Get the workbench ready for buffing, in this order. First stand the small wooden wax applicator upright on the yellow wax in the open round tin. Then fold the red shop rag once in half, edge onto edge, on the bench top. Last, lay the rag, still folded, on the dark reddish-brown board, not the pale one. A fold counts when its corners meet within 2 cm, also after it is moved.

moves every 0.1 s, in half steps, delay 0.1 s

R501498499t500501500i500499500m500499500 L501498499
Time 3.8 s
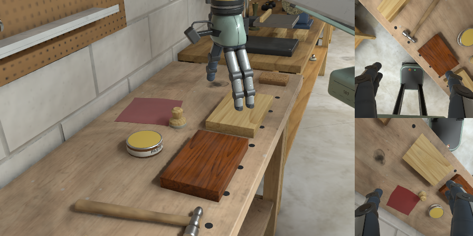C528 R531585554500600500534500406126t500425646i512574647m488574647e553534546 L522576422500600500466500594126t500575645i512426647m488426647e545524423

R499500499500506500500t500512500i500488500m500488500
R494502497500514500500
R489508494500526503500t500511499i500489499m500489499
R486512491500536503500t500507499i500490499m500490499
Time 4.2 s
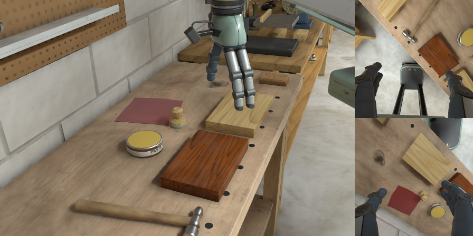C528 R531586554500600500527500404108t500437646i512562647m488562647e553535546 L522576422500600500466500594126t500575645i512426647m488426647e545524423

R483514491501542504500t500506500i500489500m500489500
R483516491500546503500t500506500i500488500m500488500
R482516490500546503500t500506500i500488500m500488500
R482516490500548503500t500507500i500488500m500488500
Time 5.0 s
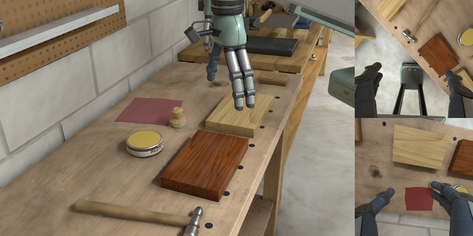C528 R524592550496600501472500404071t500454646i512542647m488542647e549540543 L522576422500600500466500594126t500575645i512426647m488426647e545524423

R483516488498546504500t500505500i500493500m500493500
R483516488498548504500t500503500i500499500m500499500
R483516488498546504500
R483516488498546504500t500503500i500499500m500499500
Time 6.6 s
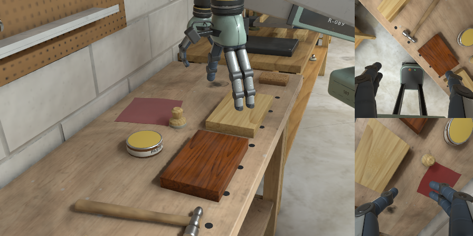C528 R512605543489599502402489486064t500458646i512539647m488539647e543550536 L522576422500600500466500594126t500575645i512426647m488426647e545524423

R486516485494546506500
R486516485494546506500
R486516485494546506500
R486516485494546506500
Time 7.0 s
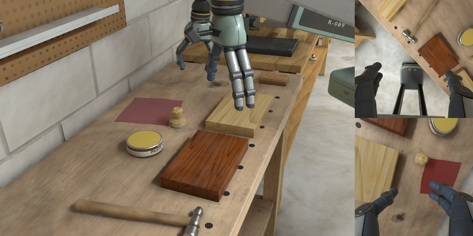C528 R509608540486599502402486514064t500458646i512539647m488539647e542553534 L522576422500600500466500594126t500575645i512426647m488426647e545524423

R486516485494546506500
R486516485493546504500
R486516485493548504500
R486516485493548504500
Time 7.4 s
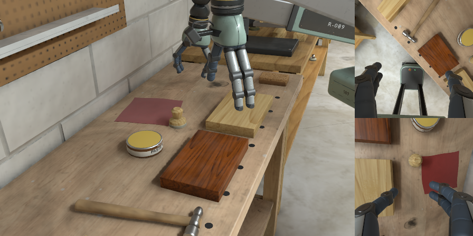C528 R507611538484599503410485541064t500458646i512539647m488539647e541556532 L522576422500600500466500594126t500575645i512426647m488426647e545524423

R486516485493546504500
R486516485491546505500
R486516485491546505500
R488516484491546505500
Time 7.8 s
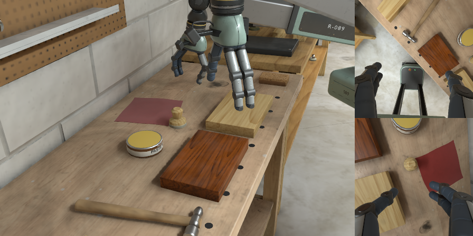C528 R504614536482598503426485566064t500458646i512539647m488539647e539559530 L522576422500600500466500594126t500575645i512426647m488426647e545524423

R488516484491546505500
R488516484491546505500
R489516486490546504500
R489516486490546504500
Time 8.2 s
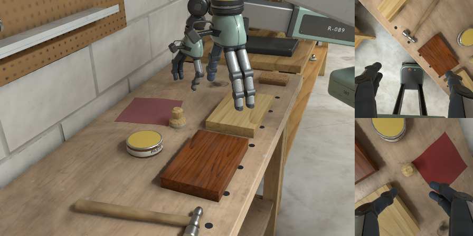C528 R502617533480598503447487584064t500458646i512539647m488539647e538561528 L522576422500600500466500594126t500575645i512426647m488426647e545524423

R489516486490546504500
R489516483491546505500
R489516483491546505500
R489516483490546504500
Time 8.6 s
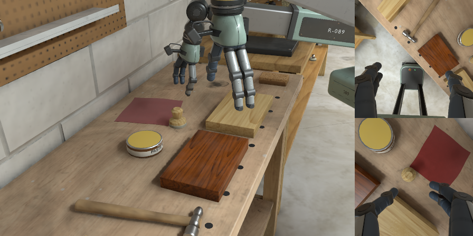C528 R500621530478598503473491596064t500458646i512539647m488539647e538564526 L522576422500600500466500594126t500575645i512426647m488426647e545524423

R489516486490546504500
R488516484489544505500
R489514486490540504500
R493512487491532503500
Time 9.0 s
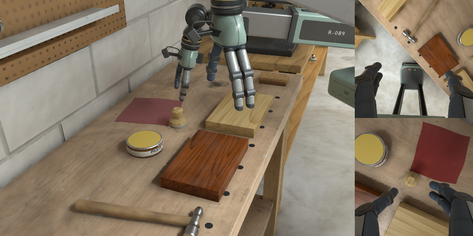C528 R498624528477597502500498600064t500458646i512539647m488539647e537567524 L522576422500600500466500594126t500575645i512426647m488426647e545524423

R496506493494522503500
R499502496
hold
hold
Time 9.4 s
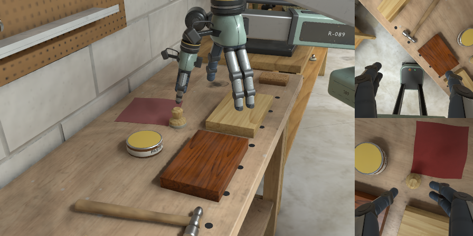C528 R497625527476597502510500600064t500458646i512539647m488539647e537568523 L522576422500600500466500594126t500575645i512426647m488426647e545524423

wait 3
R501496499
hold
hold
R501496499
hold
hold
R497518500t500505500i500495500m500495500
R492540500
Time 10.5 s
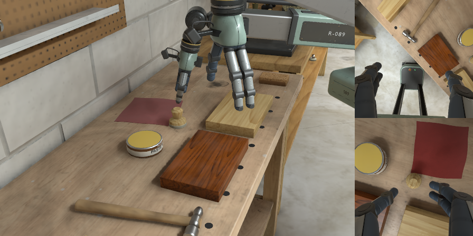C528 R497625527476597502509500600063t500459646i512539647m488539647e537568523 L522576422500600500466500594126t500575645i512426647m488426647e545524423

R487564498t500505500i500495500m500495500
R484572498t500505500i500495500m500495500
R486566500t500507499i500495500m500495500
R489552500t500503500i500498500m500498500
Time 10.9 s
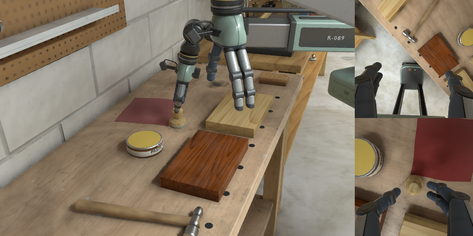C528 R494637527476597502509500600050t500466646i512533647m488533647e534578523 L522576422500600500466500594126t500575645i512426647m488426647e545524423

R494532500t500509498i500493499m500493499
Rt500499500i500501500m500501500
Ri500501500m500501500
hold
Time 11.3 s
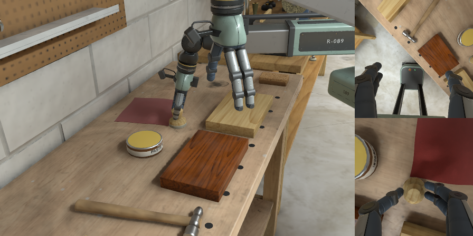C528 R494641527476597502509500600045t500469645i512531646m488531646e533581523 L522576422500600500466500594126t500575645i512426647m488426647e545524423

Ri500501500m500501500
Rt500504500i500495500m500495500
Ri500495500m500495500
hold
Rt500505500i500495500m500495500
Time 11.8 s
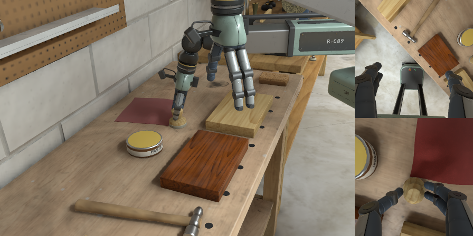C528 R494641527476597502509500600040t500471645i512528646m488528646e533581523 L522576422500600500466500594126t500575645i512426647m488426647e545524423

Ri500495500m500495500
Rt500504500i500495500m500495500
Rt500504500i500495500m500495500
Rt500505500i500495500m500495500
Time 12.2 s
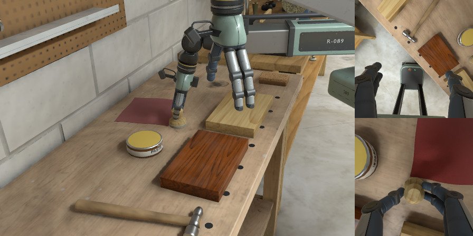C528 R494641527476597502509500600031t500475645i512522647m488523647e533581523 L522576422500600500466500594126t500575645i512426647m488426647e545524423

Rt500499500i500495500m500501500
Rt500504499i500498499m500497499
Rt500511496i500493497m500491497
Rt500519494i500489496m500487496
Rt500514495i500491497m500490497
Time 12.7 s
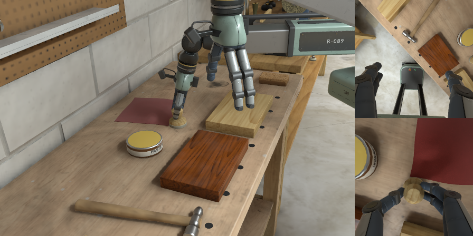C528 R494641527476597502509500600028t500476645i512521646m488522646e533581523 L522576422500600500466500594126t500575645i512426647m488426647e545524423

Ri500491497m500489497
Rt500513496i500490497
Rm500488497
hold
Rt500514495i500489497m500488496
R500494500t500515495m500487496
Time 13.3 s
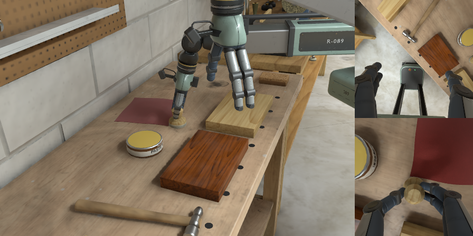C528 R494641527476597502509500600027t500477645i512520646m488522646e533581523 L522576422500600500466500594126t500575645i512426647m488426647e545524423

R500478500
R499456499t500516494i500489496
R495428491500498500500i500488496
R488410478500496500500m500486496
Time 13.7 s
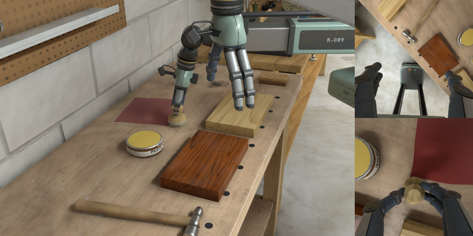C528 R493635527476597502509500600027t500477645i512520646m488522646e533576523 L522576422500600500466500594126t500575645i512426647m488426647e545524423

R467420448500492500500t500517494
R447446421500488500500t500518493i500487495m500485495
R432474399500484500500
R426488393500482500500
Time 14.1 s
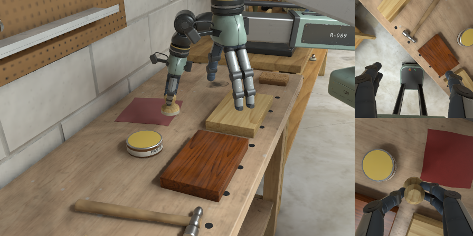C528 R486625515476597501503500600026t500477645i512520646m488522646e525568514 L522576422500600500466500594126t500575645i512426647m488426647e545524423

R426492393500482500500i500487496
R429496396500482500500
R439506409500484500500
R452518427499488501500
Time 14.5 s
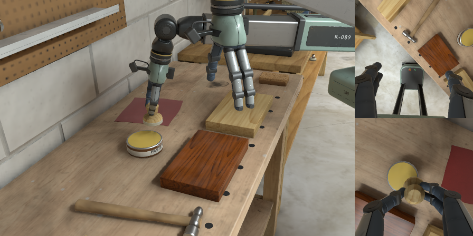C528 R473624497477597499492500600026t500477645i512520646m488522646e512567500 L522576422500600500466500594126t500575645i512426647m488426647e545524423

R471530455499492501500
R488536478
R499528496
hold
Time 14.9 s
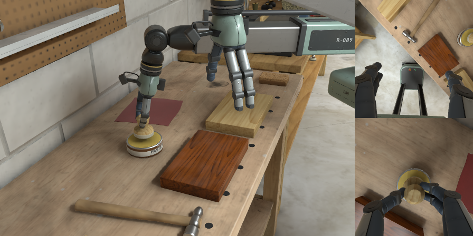C528 R469630491476597497489500599026t500477645i512520646m488522646e509572496 L522576422500600500466500594126t500575645i512426647m488426647e545524423

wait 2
R500498500
R500502500
R500506500
R501510499
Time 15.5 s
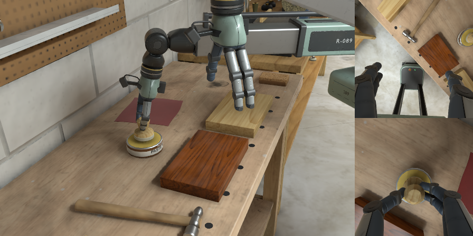C528 R469631492476597497489500599026t500477645i512520646m488522646e509573496 L522576422500600500466500594126t500575645i512426647m488426647e545524423

R501510499
R501512499
R501512499
R500496500
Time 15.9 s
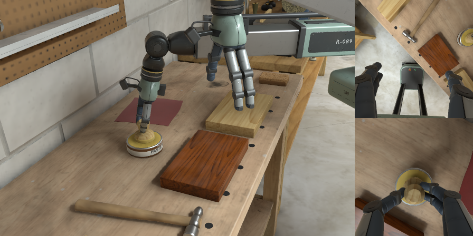C528 R469633491476597497489500599026t500477645i512520646m488521646e509574496 L522575422500600500466500594126t500575645i512426647m488426647e545524423

hold
hold
hold
R503496500
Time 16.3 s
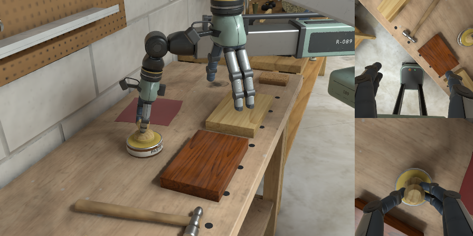C528 R469633491476597497489500599026t500478645i512519646m488521646e509574496 L522576422500600500466500594126t500575645i512426647m488426647e545524423

hold
Rt500514495i500490497m500488496
Rt500505499i500496499m500495499
Rt500499500i500501500m500501500
Rt500497500i500503500m500503500
Rt500496500i500505500m500505500
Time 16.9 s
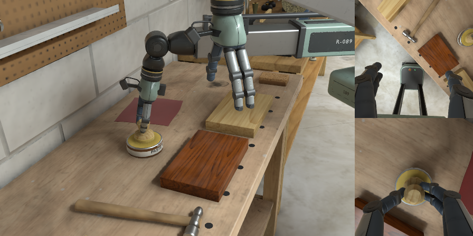C528 R469633492476597497489500599029t500476645i512520646m488523647e509574496 L522576422500600500466500594126t500575645i512426647m488426647e545524423

Rt500490500i500512500m500510500
Rm500508500
Rt500495500i500507500
Rm500502500
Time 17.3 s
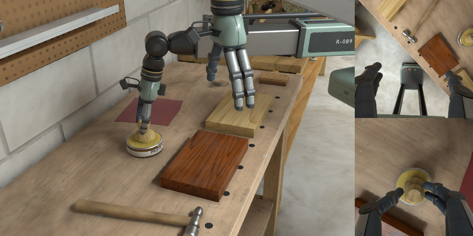C528 R469632492476597497489500599047t500467645i512531646m488531647e509574496 L522576422500600500466500594126t500575645i512426647m488426647e545524423

hold
R501496499
R504478499
R508454503
R517430515501500499500
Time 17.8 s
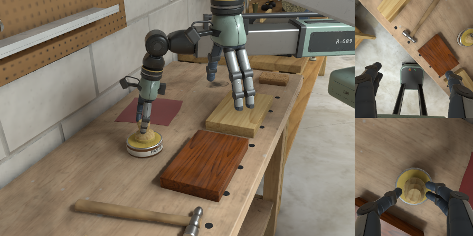C528 R470630491476597497489500599048t500467645i512532646m488532647e509571496 L522576422500600500466500594126t500575645i512426647m488426647e545524423

R525420535504502496500
R534442567506506494500
R538476599507512496500
R542498617507520502500
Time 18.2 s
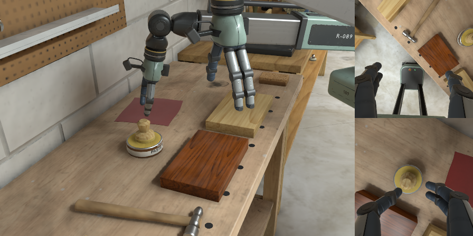C528 R475620501478598500492498600048t500467645i512532646m488532647e513563503 L522576422500600500466500594126t500575645i512426647m488426647e545524423

R542504626507528507500
R538514624504532504500
R532530624503532497500
R522552617499528487500
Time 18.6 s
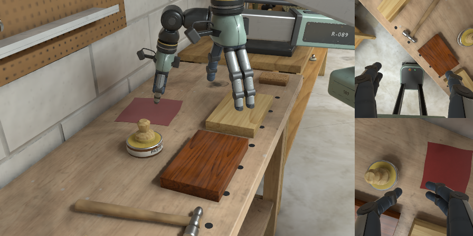C528 R481622523477597507509495599048t500467645i512532646m488532647e520566518 L522575422500600500466500594126t500575645i512426647m488426647e545524423

R514568611495524480500
R511578602492520474500
R510584598491518473500
R511574581491514476500
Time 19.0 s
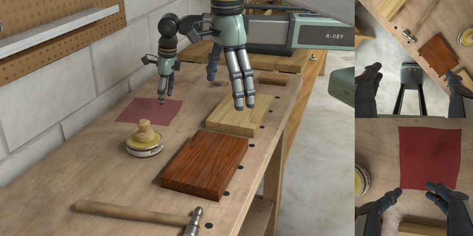C528 R484635542491599505522497598048t500467645i512532646m488532647e514575535 L522576422500600500466500594126t500575645i512426647m488426647e545524423

R508556561492512480500
R508532534
R504514516
hold
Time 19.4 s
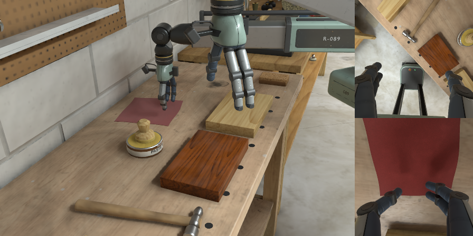C528 R485643550500600502527498596048t500467645i512532646m488532647e510582544 L522576422500600500466500594126t500575645i512426647m488426647e545524423

hold
R501496499500500500500
R501498499
R501506499
R501520499
R501528499
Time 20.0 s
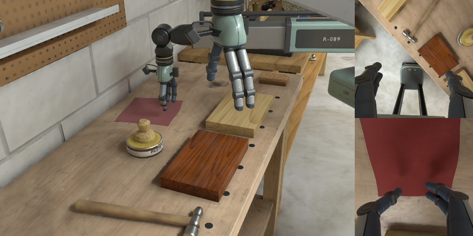C528 R485645550500600502527498596048t500467645i512532646m488532647e510583544 L522576422500600500466500594126t500575645i512426647m488426647e545524423

R500528500
R500520500
hold
hold
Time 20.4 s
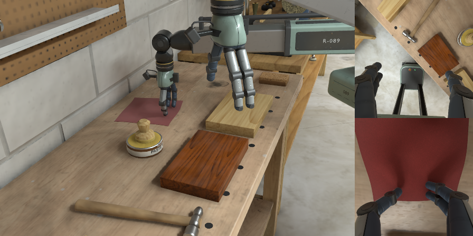C528 R485649550500600502527498596048t500467645i512532646m488532647e510587544 L522576422500600500466500594126t500575645i512426647m488426647e545524423

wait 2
R501498499
R501500499
R501502499
R501504499
hold
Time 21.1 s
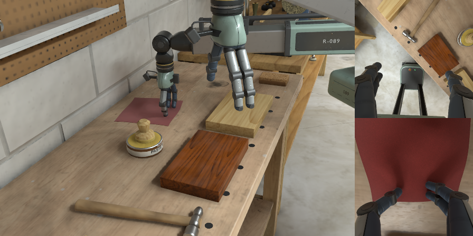C528 R485650550500600502527498596048t500467645i512532646m488532646e510587544 L522575422500600500466500594126t500575645i512426647m488426647e545524423

hold
R506500497500502500500
R517500495500504500500
R534502492500508500500
R548502490500510500500
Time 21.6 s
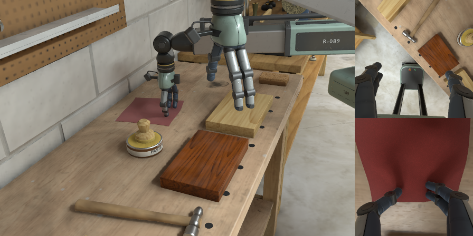C528 R488650550500600502529498596047t500467645i512532646m488532646e512587543 L522576422500600500466500594126t500575645i512426647m488426647e545524423

R558502489500512500500
R561502489499512499500
R564502489499514499500t500499501
R564502489499514499500m500500501
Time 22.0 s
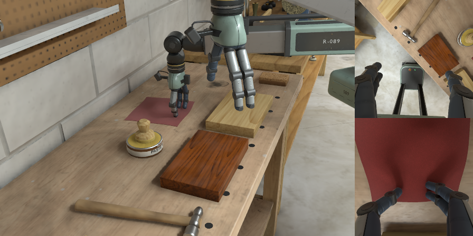C528 R497650548501600502535498593047t500467645i512532646m488532646e521587541 L522576422500600500466500594126t500575645i512426647m488426647e545524423

R558502489500512500500
R551502490500510500500
R537502492500508500500
hold
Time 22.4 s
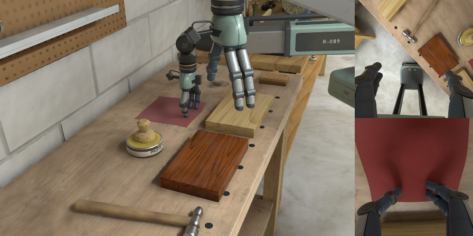C528 R506650546500600502542498591048t500466646i512532646m488531647e530587540 L522576422500600500466500594126t500575645i512426647m488426647e545524423

Rt500501500m500502500
hold
hold
R501482499
R496462496
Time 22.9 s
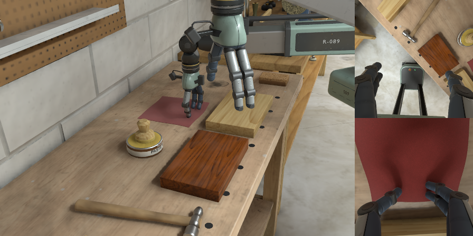C528 R507649546501600502542498591048t500467646i512532646m488532647e531587540 L522576422500600500466500594126t500575645i512426647m488426647e545524423

R464456485
R427466470
R398484459m500499500
R389494456
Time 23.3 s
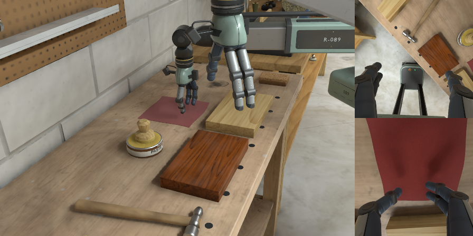C528 R497643542501600502542498591048t500467646i512532646m488533647e521582537 L522575422500600500466500594126t500575645i512426647m488426647e545524423

R406500462
R429500471
R461500482
R482498492
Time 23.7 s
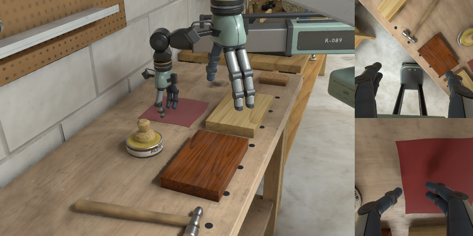C528 R483644537501600502542498591047t500467646i512532646m488532647e507582532 L522576422500600500466500594126t500575645i512426647m488426647e545524423

R497498497
hold
hold
R497508494500498500500
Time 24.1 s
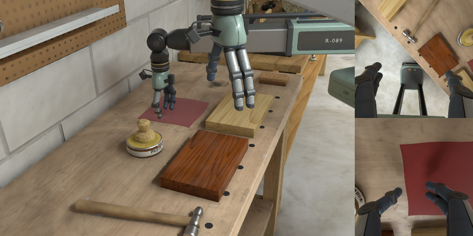C528 R483644537501600502542498591047t500467646i512532646m488532647e507582532 L522576422500600500466500594126t500575645i512426647m488426647e545524423

R495518491
R496526490
R497528494
R500520497
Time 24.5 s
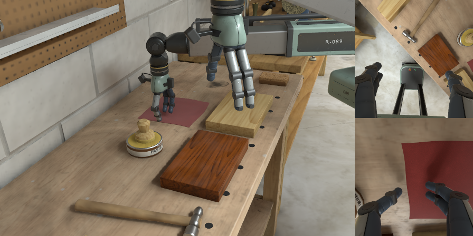C528 R482648535501600502542498591047t500467646i512532646m488532647e506586531 L522576422500600500466500594126t500575645i512426647m488426647e545524423

hold
hold
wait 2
R501500499
R501502499
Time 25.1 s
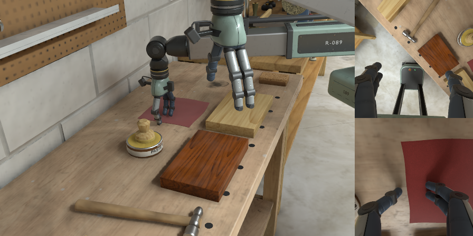C528 R482649535501600502542498591047t500467646i512532646m488532647e506587531 L522576422500600500466500594126t500575645i512426647m488426647e545524423

R501506499
R500506500
hold
Rt500499500
